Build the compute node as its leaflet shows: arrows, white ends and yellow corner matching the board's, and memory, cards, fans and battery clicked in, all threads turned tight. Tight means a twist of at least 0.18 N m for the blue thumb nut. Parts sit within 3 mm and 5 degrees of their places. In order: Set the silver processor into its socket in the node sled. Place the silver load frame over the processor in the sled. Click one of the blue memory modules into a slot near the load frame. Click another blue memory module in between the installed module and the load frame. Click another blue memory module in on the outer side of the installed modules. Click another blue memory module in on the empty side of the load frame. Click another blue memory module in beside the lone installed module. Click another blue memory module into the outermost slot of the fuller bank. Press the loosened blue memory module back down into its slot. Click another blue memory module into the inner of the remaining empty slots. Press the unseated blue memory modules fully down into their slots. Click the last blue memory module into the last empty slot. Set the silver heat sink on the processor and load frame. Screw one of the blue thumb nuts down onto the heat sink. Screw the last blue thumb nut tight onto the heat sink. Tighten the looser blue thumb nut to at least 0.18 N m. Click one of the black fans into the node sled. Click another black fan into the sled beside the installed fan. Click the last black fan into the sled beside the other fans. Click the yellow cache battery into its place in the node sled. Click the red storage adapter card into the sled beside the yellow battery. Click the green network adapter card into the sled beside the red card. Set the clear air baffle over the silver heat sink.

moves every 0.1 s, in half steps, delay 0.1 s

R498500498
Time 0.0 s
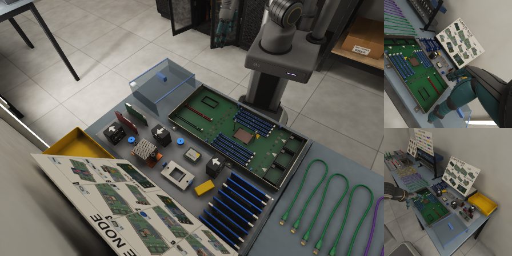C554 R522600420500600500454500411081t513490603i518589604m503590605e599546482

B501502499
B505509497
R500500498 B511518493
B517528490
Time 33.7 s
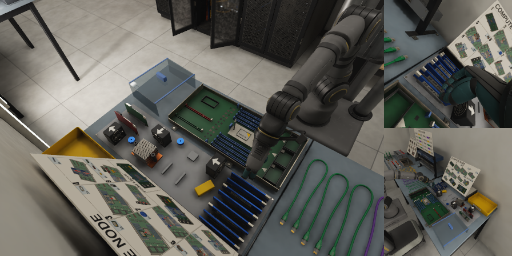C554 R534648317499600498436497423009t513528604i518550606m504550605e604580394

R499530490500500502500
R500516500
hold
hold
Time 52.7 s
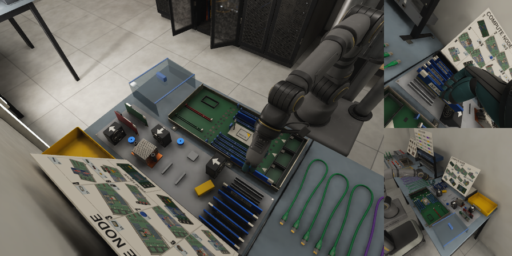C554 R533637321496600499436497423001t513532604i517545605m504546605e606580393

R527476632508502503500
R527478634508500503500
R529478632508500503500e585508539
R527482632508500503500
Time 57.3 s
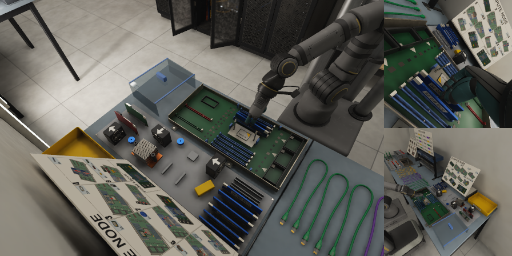C554 R544654370492599509434501425001t512531604i517544605m503545604e633581409

R498502498t501505499i500497499m500499500
Rt500502500i500499500
R498502496t500499500i500501500m500501500
R498500496t500499500i500501500
R498490498t500498500i500502500m500502500
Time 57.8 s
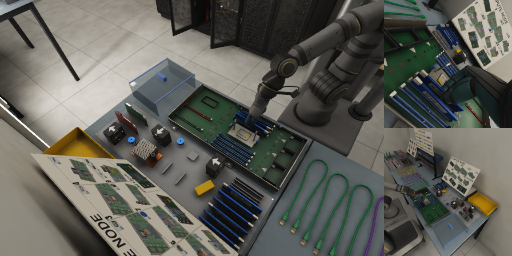C554 R544654370492599509434501425003t512530605i517545605m503546604e633581409

R498478500498498498500i500502500m500502500
R502474504491496491500
R507476505484494486500i500502500
R505484506485496488500t501500500i500503500m500501500
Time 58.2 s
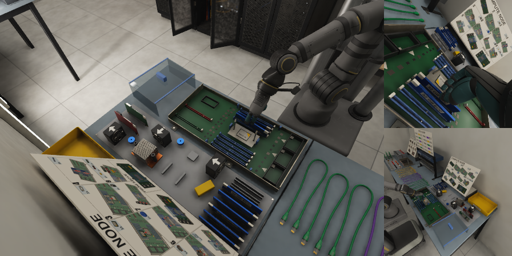C554 R544650370495600506435501424006t512529605i517547605m503548604e633581410

R502492502491498493500m500502501
hold
hold
hold
R487500510t500503500i500497500m500497500
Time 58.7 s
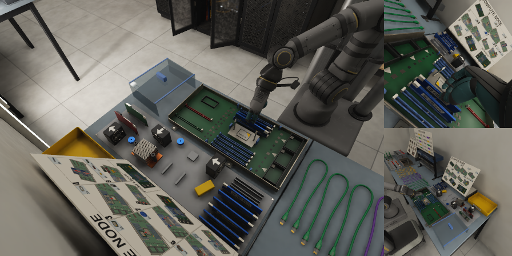C554 R545649370499600500436500423008t512529605i518550605m503550605e632581411

R474498519t500505500i500495500m500495500
R461498531500500498500t500505500i500494500m500495500
R455498533t500505500i500494500m500495500
R457502533t500502499i500498499m500499499
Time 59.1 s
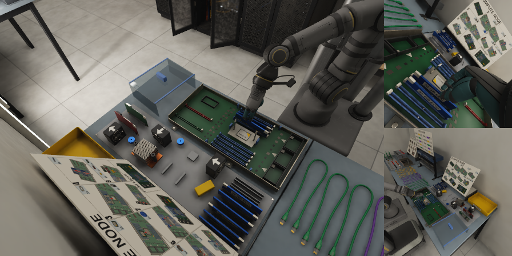C554 R541649373500600500436500423001t512532605i518546606m503546605e629580410

R465504526t501507498i500495498m500497499
R476510517t501512495i499491496m500496498
R489514507t502515494i499490496m500495498
R496512502t501506498i500495498m500498499
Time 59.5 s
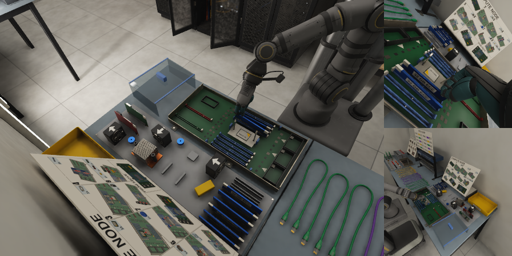C554 R535649378500600500436500423000t512536604i518543605m503542605e623579408

R500512502t501502500i500497500m500501501
R498516500
R498522496t501505498i499496498m500501501
R498528496t502511496i499492497m500500501
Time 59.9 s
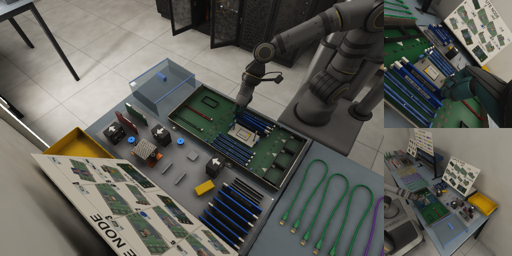C554 R535651378500600500436500423000t512536604i518543606m503540603e623579408

R500532496t502515494i499490495m500499500
R500530498i499490496
R500518496
R502506498
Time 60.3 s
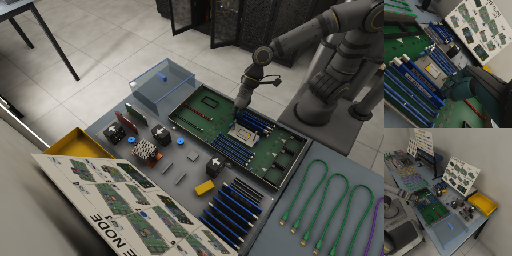C554 R534653378499600500436499423000t512537604i518542605m503540603e621579407

R502496498
R502484498
R502474496
R500478498m501497499
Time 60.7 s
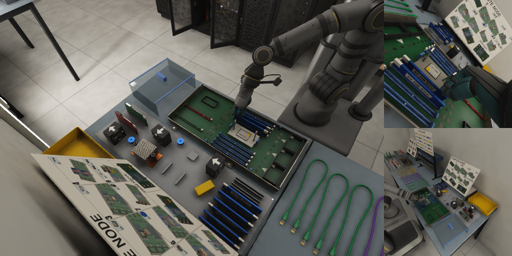C554 R534653378500600500436500423000t512538603i518542605m503541604e622579407

hold
hold
hold
R500478498t502512495
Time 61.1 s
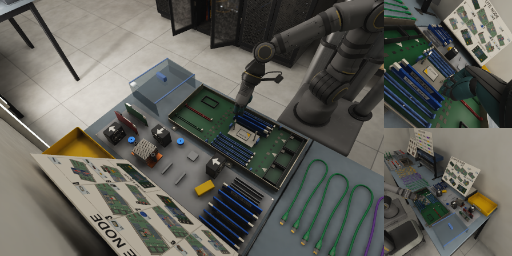C554 R535650378500600500436500423000t512538603i518542605m504541604e623579408

R499454494t502507497i499494497m500500499
R497428472t501497500i500502499m499505500
R492424445t500490501i500508500m499509501
R487452407t500490500i500508500
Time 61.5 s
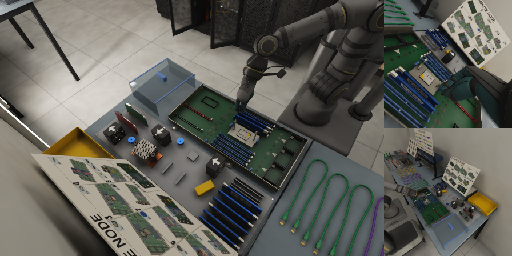C554 R534641375500600500436500423000t512536604i518544605m504544604e624579408

R486490379498500500500t500492501
R484518361t501497500i500502500
R484528357496500502500
R483532355
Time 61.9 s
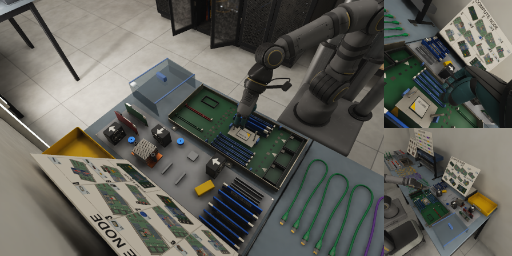C554 R532639355500600500436500423010t512528604i518551605m503550605e619579404

R485532355
R485532353
R485532355496500502500
R484532357
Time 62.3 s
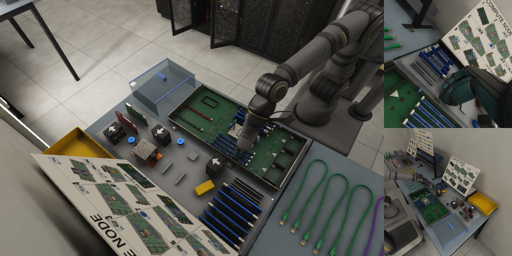C554 R529644329499600499436499423010t513528604i518551605m503550605e608579395

R485532367
R488534399
R493536436
R497526470
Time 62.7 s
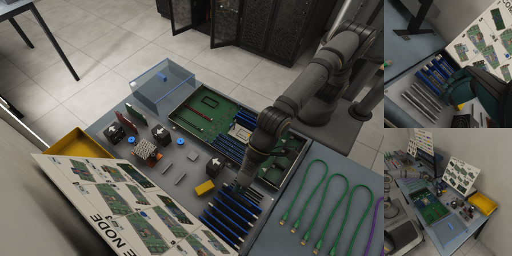C554 R527650307499600498436498423010t513528604i518551605m503550605e598584383

R497512490498500502500
R498502498
hold
hold
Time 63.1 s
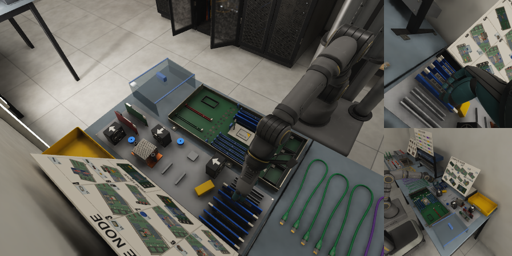C554 R526652305498600497436496423010t513528604i518551605m503550605e596586380

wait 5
R502508502
R504518504
R502522504
R498518500
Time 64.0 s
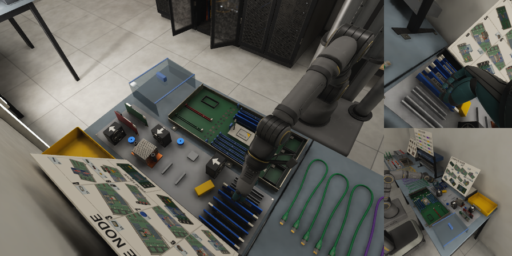C554 R527654305498600497436496423010t513528604i518551605m503550605e596586380

R498516498
R498514496
R498510498
hold
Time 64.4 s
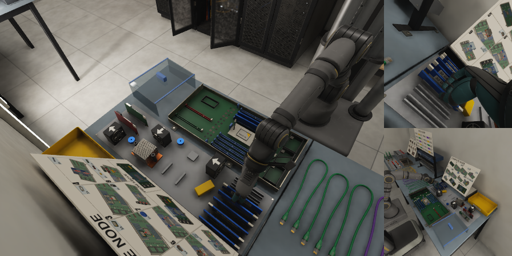C554 R526657305498600497436496423010t513528604i518551605m503550605e595586380

hold
Rt500503500i499496500m500495500
hold
Rt500503500i500495500m500495500
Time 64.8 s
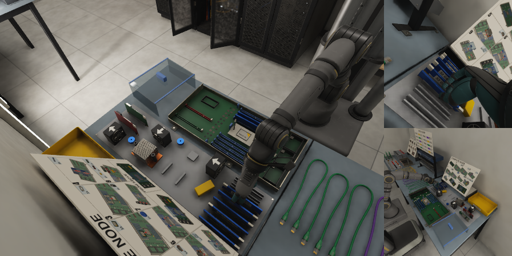C554 R526657305497600497436496423008t513529604i518550605m503549605e595586380

Rt500503500i500495500m500496500
Rt500498500i500495500m501500500
Rt500502499i500499499m501499499
Rt500507498i500497498m501498499
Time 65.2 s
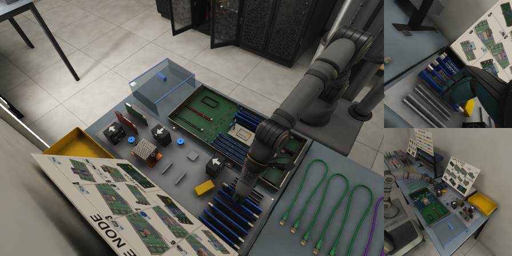C554 R526657305497600497436496423003t513530604i518545606m503545606e595586380

Ri500498498
hold
hold
hold
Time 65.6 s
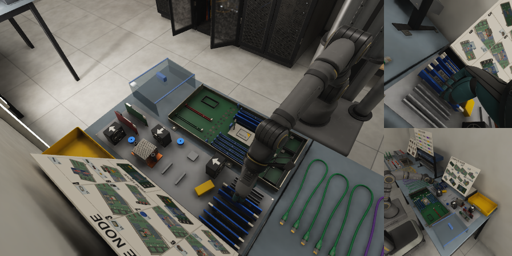C554 R526657305497600497436496423001t513531604i518545605m504545605e595586380

hold
R500498500
R500484500
R500460500
R500428500
R503410510502512500500
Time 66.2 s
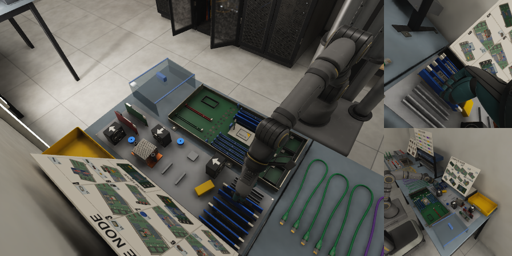C554 R526655305498600497436496423001t513531604i518545605m504545606e596586380

R509408529502536500500t501505498m500497498
R516426551504562500500
R519452564504580500500
R520476572506590499500
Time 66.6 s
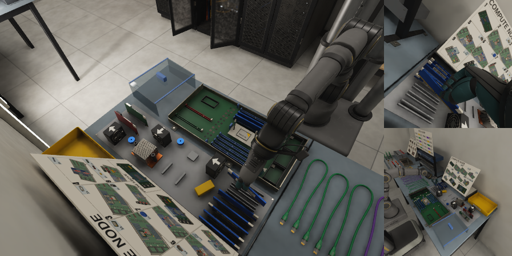C554 R528639309497600499424497435001t513531604i518545605m504545605e602583383

R521486574506596499500
R521488576506596499500
R521490576506596499500
R521490576506596499500
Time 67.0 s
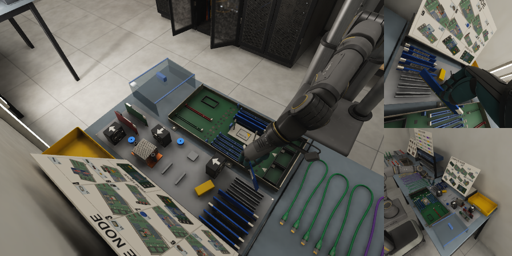C554 R532636322499600502401499486001t514531604i518545605m504545605e609581387

R521490576506596497500
R523490576504596496500
R523490578504596496500
R523490576504596496500
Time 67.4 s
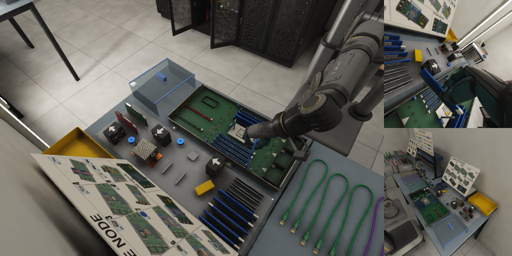C554 R536634336502600504410500543001t514531604i518545605m504545605e609581386

R523490576503596494500
R521490578503596494500
R521490578501596494500
R521490578499596494500
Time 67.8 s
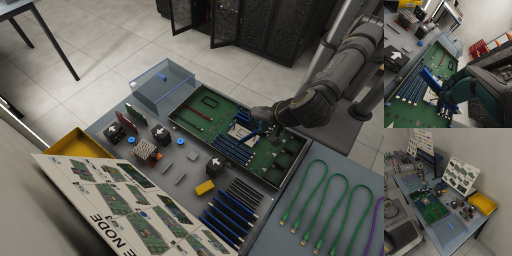C554 R540632349507600502449502586001t514531604i518545605m504545605e607582384

R523492578499596494500
R523490578499596494500
R523490578499596494500
R523502574498592496500
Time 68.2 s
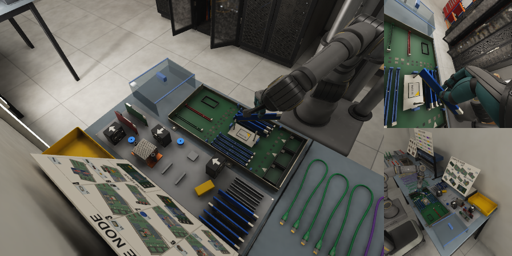C554 R545630363509600496506503600001t514531604i518545605m504545605e605582384

R522524572498588496500
R519554560498572496500
R511580541498550498500
R504590520
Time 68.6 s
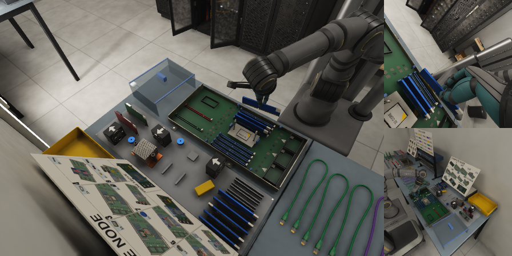C554 R548632374507599491552504585001t514531604i518545605m504545605e604581388

R501582506500510500500
R500558500
hold
hold
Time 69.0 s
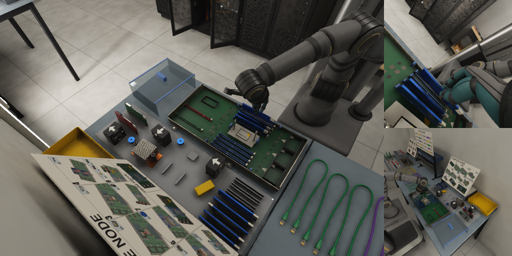C554 R549648378506599489566504575001t514531604i518545605m504545605e603582387

R500500500
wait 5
R498500500
hold
R498502500498494502500
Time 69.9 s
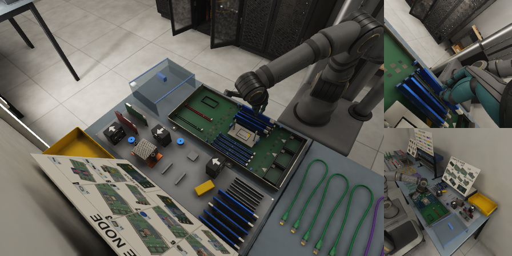C554 R550649378506599489566504575001t514531604i518545605m504545605e603582387

R498508502498486504500
R498514502496480504500
R498516502
R500514500498490502500
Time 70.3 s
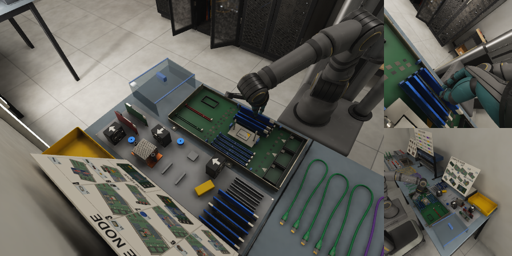C554 R549651378505599488559507580001t514531604i518545605m504545605e603581388

R500510500500492502500
R500506500
R498504500500506500500
R498504500500512500500
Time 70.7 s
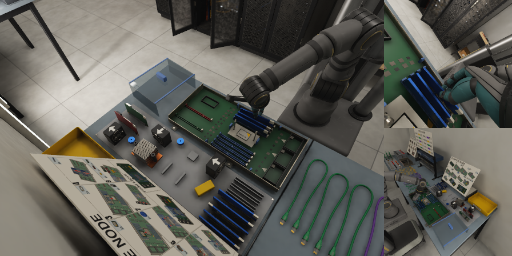C554 R549653378505599488555507583001t514531604i518545605m504545605e604581389

R498504500500506500500
R500504500500498500500
R498504500
R498504500
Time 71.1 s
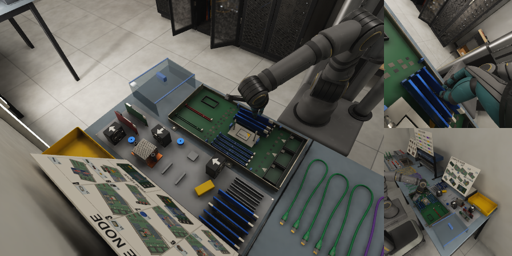C554 R549653378504599488558508581001t514531604i518545605m504544605e604581388

R496504502
R496506502
R498506500502500502500
hold
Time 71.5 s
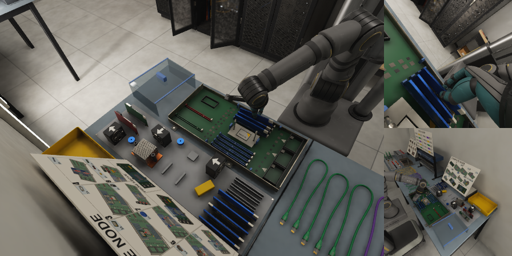C554 R549654379504599488558508581001t513531604i518545605m504544604e603581388

hold
R498504500
hold
Rm499499500
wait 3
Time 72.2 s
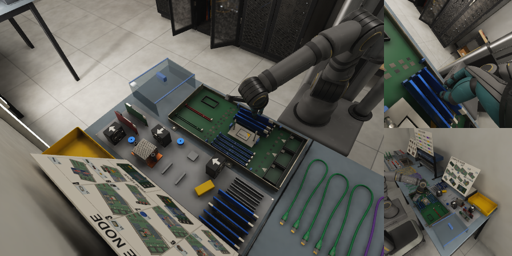C554 R549654379504599489558507581001t513531604i518545605m503544605e603581388

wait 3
Rt501503500i500498500m500499500
R500502500t500501500i500499500m500499500
Rt500499500i500501500m500501500
Rt500499500i500502500m500502500
Rt500499500
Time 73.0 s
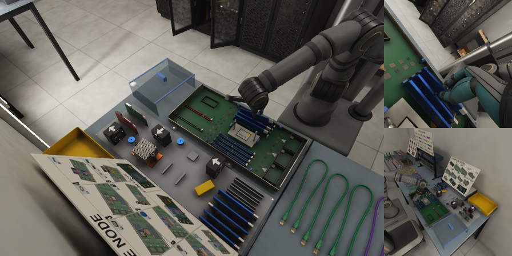C554 R549654379504599489558507581002t513530604i518546605m503545605e604581388

hold
hold
Ri500502500m500504500
hold
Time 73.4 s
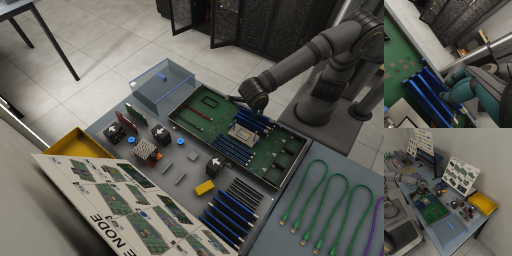C554 R549654379504599489558507581005t513530604i518547605m503546605e603581388

R500498502
R500496502t500499500m501501500
R500488502i500501500
R500480500502500500500
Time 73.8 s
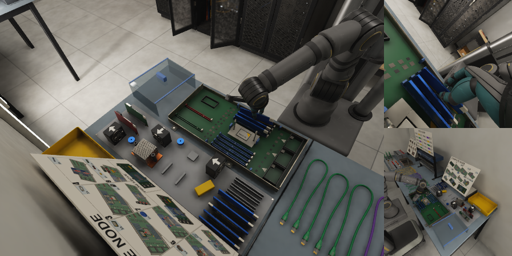C554 R549654379504599489558507581008t513529604i518549605m503550605e604581388

R498474498506502501500
R496476498510506503500
R494482497517512506500
R492488497519512506500
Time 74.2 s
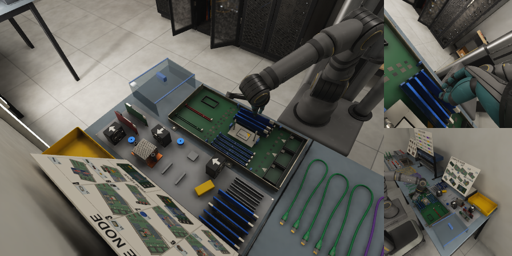C554 R549650379503600491559505581009t513529604i518550605m504550605e604581389

R494494497515510504500
R496496498506504501500
hold
R500500500
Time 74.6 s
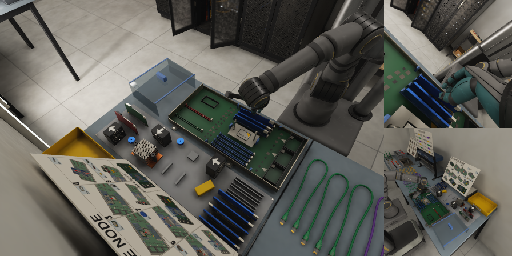C554 R548649379499600500564500577009t513529604i518550605m504550605e603582386

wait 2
R513500490i500498500m500499500
R526500481t500504500i500495500m500495500
R539500473
R545500471i500494500m500495500
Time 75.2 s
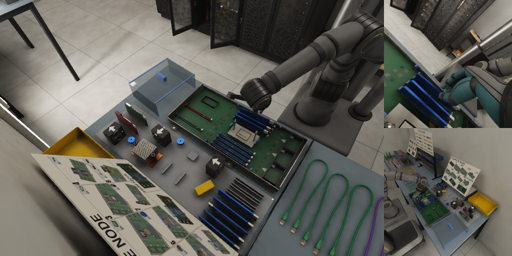C554 R550649377500600500563500577007t513529604i518548606m504549605e604582387

R543502471t500503500i500495500m500495500
R537504474t500503501
R522510483t499503501
R511512491t500501499i499498499
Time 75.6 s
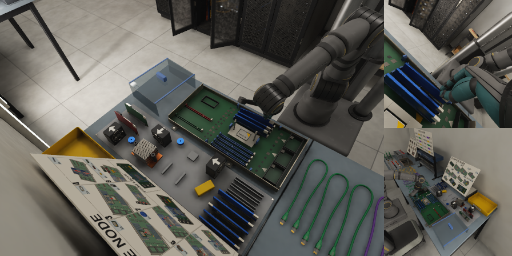C554 R557649373499600500563500577000t513533604i518543606m504543605e607580389

R497512492t500505498i499496498m500498499
R490512487i499496499
R491516489
R495522494t501508498i499495499
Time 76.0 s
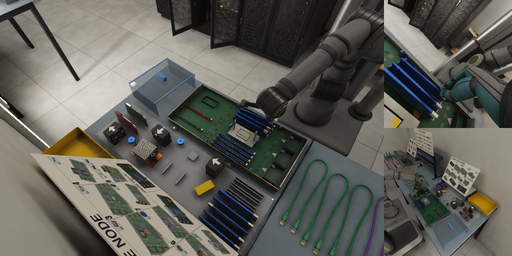C554 R558650371500600500563500577000t513534605i518542605m504538603e607581388

R500528500t501510497i499492497m500500502
R498532500t501508498
R498528502i500494498
R496516502t501507498i500498499m500503501
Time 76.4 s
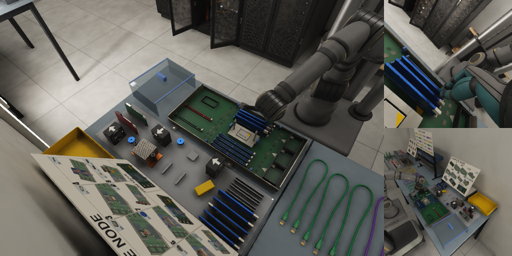C554 R558653370500600499563501577000t512533605i517540605m504537603e606581387

R496504502t501509497i500495498m500502501
R496494502
R498482502t501507498i500499500m500503502
R498472502
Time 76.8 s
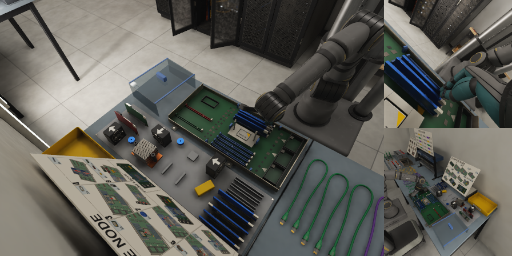C554 R558653370500600500563501577000t512533605i518539604m504538603e606581387

R498476500
R498488500t501508498i499496499
Rt501509497i499495498m500499499
hold
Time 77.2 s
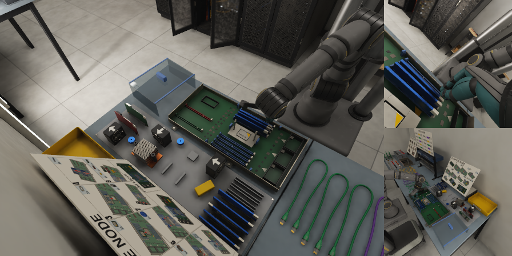C554 R558650370500600500563500577000t512534605i518541605m504540605e607581388

Rt501510496i499493497m500498499
Rt502513495i499491497
Rt501510496i499493497
Rt501502499i499497499m500501500
Rt500500499i499500500
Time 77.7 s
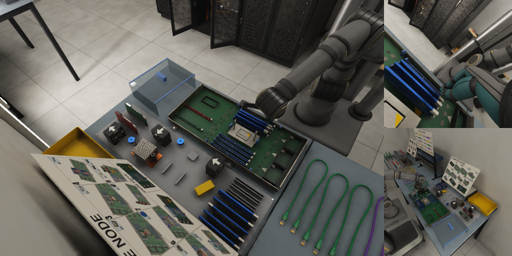C554 R558650370500600500563500577000t512536604i518540605m504540604e607581388

Rt501502499
Rt501504498i500499499
R500506498m500499500
R500514496
R500518496
